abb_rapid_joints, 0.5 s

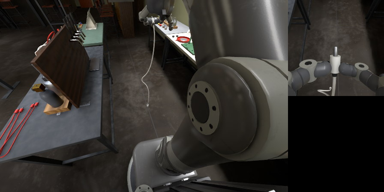R joints 28 -8 20 82 -11 71 62, 617 -27 1272, 71 0 -71, 0 -100 0, 10, tips 0 -20 158, 30 94 176, 0 14 160, -30 99 175. Torso joints 554. Base. Camera 15 142 1419, 62 -12 -77, -19 -98 0
MoveAbsJ [27.8,-7.5,20.0,82.1,-11.2,70.8,62.3], vmax, fine, tool0;
g_MoveTo 10.4;
Set_thumb [0.0,-19.6,158.3];
Set_index [30.3,94.4,176.5];
Set_middle [0.0,14.1,159.9];
Set_ring [-30.3,98.7,175.2];
Set_torso [554.3];
Set_base [0.0,0.0,0.0];

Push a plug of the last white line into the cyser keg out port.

MoveAbsJ [27.3,-7.7,19.5,83.0,-10.8,70.0,62.4], vmax, fine, tool0;
g_MoveTo 0.0;
Set_thumb [0.0,-12.7,154.9];
Set_index [30.3,93.6,176.4];
Set_middle [0.0,2.1,152.8];
Set_ring [-30.3,97.9,175.7];
Set_torso [588.5];
